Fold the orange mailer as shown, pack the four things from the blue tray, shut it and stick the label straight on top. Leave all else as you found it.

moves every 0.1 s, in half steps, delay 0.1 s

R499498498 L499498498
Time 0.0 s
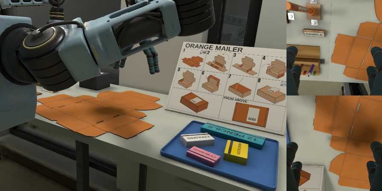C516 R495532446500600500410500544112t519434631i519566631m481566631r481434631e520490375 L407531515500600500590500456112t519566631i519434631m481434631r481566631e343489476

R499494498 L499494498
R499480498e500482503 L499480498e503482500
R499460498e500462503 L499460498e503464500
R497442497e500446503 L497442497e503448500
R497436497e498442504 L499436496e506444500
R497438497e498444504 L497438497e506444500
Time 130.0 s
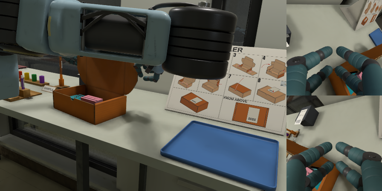C516 R503538457474556579585552490004t519489631i519510631m481510631r481493629e518505336 L432538511583556496532448421005t519511631i519490631m481489631r481508630e318498478

R456502480r500493503 L492502451r500506503
R450502480r500490505 L494502447r500510504
R446502483r500487506 L501504443r500512505
R444502490r500486506 L505502442r500514505
R444500496r500487505 L512500444r500513505
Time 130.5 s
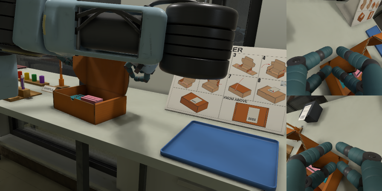C516 R494538452474556579585552490004t519489631i519510631m481511631r481495629e517505333 L430538501583556496532448421005t519511631i519490631m481489631r481505629e314498475

R444500503r500490503 L518500447
R450498509 L522498455
R458496513e508498530 L524496463
R468496512r500495501 L522496473r500505501e518486511
R478498511r500496501 L517498480e519482510
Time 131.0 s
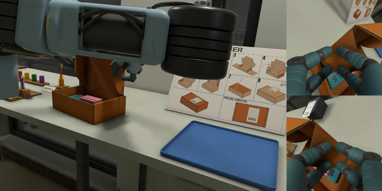C516 R483538454474556579585552490004t519490631i519510631m481511631r481487632e518505337 L434538491583556496532448421004t519510631i519490631m481489631r481513632e315497476

Lr500503501e514488507
R496500501497498503500r500499500 L503500495497502503500r500502500
R515496493482498516500t500495502 L489494512481502514500t500506502r500500499
R529490488465494533500t500494503r500503499 L480490526459506525500t500507502r500498499
R540488497448488547500t500494503r500503499 L487488537441512536500t500506502r500498499
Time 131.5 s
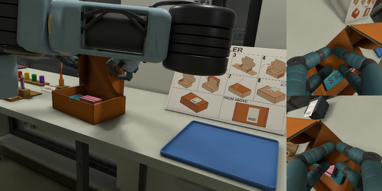C516 R482538454473557577583554489001t519493630i519510631m481511631r481485633e518504338 L435538490582557495533446422001t519507630i519490631m481489631r481515632e316495476

R540490513442478555500t500499500r500503499 L504490541432522541500t500501500r500498500
R532492531441466557500t500501499r500502499 L523492538430534542500t500499500
R521492543445458553500 L536492532435542538500r500499500
R510492542459454538500r500501500 L538490520451546529500r500499500
R499490535474456522500 L536490508470544518500t500499500
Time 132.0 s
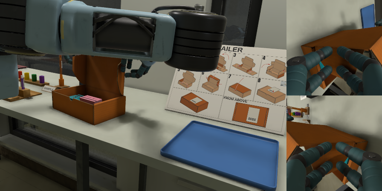C516 R489537458436566539561575474005t519489631i519510631m481511631r481490631e519506363 L437537498555566449541426447005t519511631i519490631m481489631r481511631e344494486

R488492523488462508500 L527490495488540508500
R481494511496468501500 L518492484497532503500
R476496503502478499500r500498501 L509494477502522499500
R475498495r500496501 L503498473
Rr500494502 L500500479r500506502
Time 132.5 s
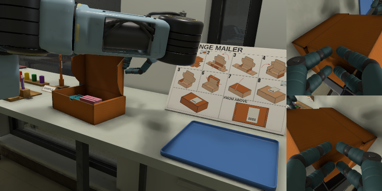C516 R487535462425563517561577484005t519489631i519510631m481511631r481495629e516506376 L441535497536564433532423444005t519510631i519490631m481489631r481505629e360495487

Rr500491503 Lr500508503
R494500500502502499500r500489504 Lr500510504
R496500498r500488505 Lr500511505
Rr500487505 Lr500513505
R496500498r500486505 Lr500514505
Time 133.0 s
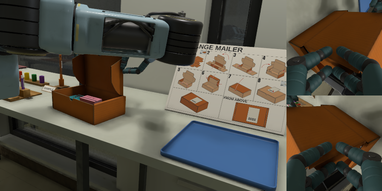C516 R485535461425564516562577484005t519489631i519510631m481511631r481495628e516506376 L441535495536564432531423444005t519510631i519490631m481489631r481505629e359495487

Rr500485505 Lr500514505
Rr500484505 Lr500515505
Rr500484505 Lr500516505
Rr500483505 Lr500516505
Rr500483505 Lr500516505
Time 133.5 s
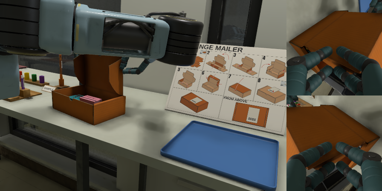C516 R485536461425564516562577485005t519489631i519510631m481511631r481493630e516506376 L441536495536564432531423444005t519510631i519490631m481489631r481507630e359495487

Rr500483505 Lr500516505
Rr500483505 Lr500517505
Rr500483505 Lr500517504
Rr500483505
Rr500483505 Lr500517504
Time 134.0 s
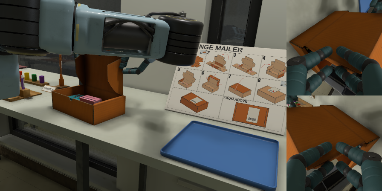C516 R485536461425564516562577485005t519489631i519510631m481511631r481491631e516506376 L441536495536564432531423444005t519510631i519490631m481489631r481509631e359495487

hold
hold
Rr500492501 Lr500509502
Rr500495500 Lr500505501
Rr500497500 Lr500503501
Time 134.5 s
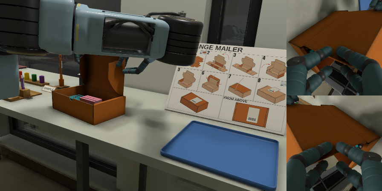C516 R485535461425564517562577485004t519489631i519510631m481511631r481481634e516506376 L441536495536564432531423444005t519510631i519490631m481489631r481519633e359495487

R497500497502502499500r500499500 L498500494502500499500r500501501
R490502485508500493500r500501499 L488502484508500493500r500499500
R478504472516500488500r500503499 L478504469515498487500r500498500e440486501
R470510460522500483500r500505499 L470510460522498483500r500497499
R468514457525500481500r500505499 L468514457525500481500r500496499
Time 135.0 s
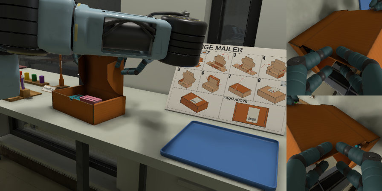C516 R483536459428566520565575489004t519490631i519510631m481511631r481483633e517506372 L439536492539566436528425440004t519510631i519490631m481489631r481517633e354494487

R469522458527500479500t499500501r500505499e512500431 L466522458527500479500r500496499
R469528458528500478500r500504499e509500428 L467528459528500478500r500496499
R470534460531500478500r500503499e506496428 L469534461530500477500
R470538460531500478500e502506432 L470536462530500477500t499500499r500498499
R474540464530500477500e500506433 L473538465530500477500
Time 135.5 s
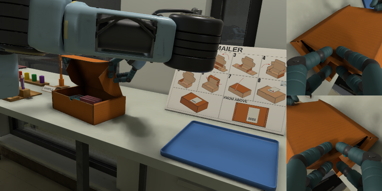C516 R477542450439571535576564503004t519489632i519510631m481511631r481491631e520506356 L433542484550571451517436425005t519510631i519490631m481489631r481510631e335494485

R477544467530500477500e497504442 L475544468531500478500
R482548473528500478500t499501499e495506451 L479546476531500478500t499500500r500502501
R485546476527498479500r500498501 L483544480528502481500
R488536484521498484500 L488534486521502484500
R494522490512500490500r500497502 L494522490512500490500r500504501
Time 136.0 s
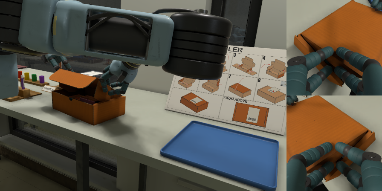C516 R473551444451570552586548517002t518490631i519508630m481511631r481492630e519507342 L428552479563571467507453412003t518511631i519491630m481489631r481508630e321498479

R496510495505500496500t501500500r500496502 L498510494t501500500
Ri500503502r500495502 Li500497502r500505502
R497502500500500500500i500504502
Rr500494502 Li500496502r500506502
Ri500505502 Li500495502r500506502
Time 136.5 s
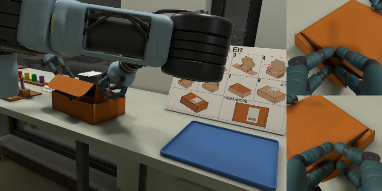C516 R473553444453570554587545518001t519490631i519508630m481511631r481492630e518508341 L428553479565570469506455411002t519511631i519492630m481489631r481508630e319498479

R503496500497500503500i500506502 L500496500497500503500t500506501i500488502m500494500r500513502
R524468506482500513500r500493502 L500470521483500514500t500518500i500473501m500482500r500528501
R548438516467502523500i500507503r500493502 L498438544468498525500t500518500i500468500m500481500r500534500
R570428526465510527500i500504502r500494502 L489414560461488531500i500484499r500531498
R580440537472518522500i500499500 L480408560464474534500i500497499r500522497
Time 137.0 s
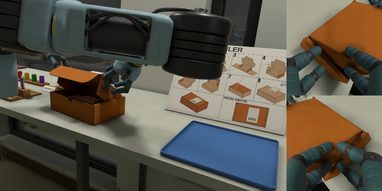C516 R479546446446572545583556510007t519490631i519513632m481511631r481486632e519506345 L427545484557572461513444418046t519528631i519466631m481472632r481535631e324496481

R568470560487532509500i500497499r500501500 L479412540469452538500t500502500i500504500r500504499
R548496586496542498500r500503499 L485416516476432542500r500491501
R525518605502548493500i500498499r500504498 L492420499481420545500r500487502e498446489
R508530613501546492500r500503499e496498583 L498424494485414547500r500489501e509436489
R480538608496538495500e489498594 L505430490485412547500e521430490
